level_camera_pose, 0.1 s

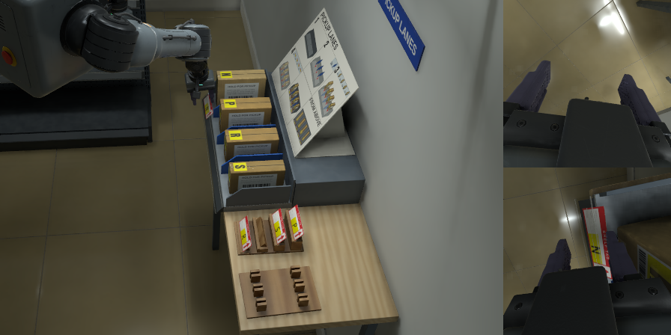R -79 1352 1670, 10 97 22, 98 -14 14, 50. L -381 1243 1850, 0 100 0, 78 0 -62, 94. Base. Camera 1397, 5 71 70, 100 -7 0
R480838667510597522598486514050 L405811712500600500578500438094 B500500500

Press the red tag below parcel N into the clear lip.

R479839667505597522599492514050
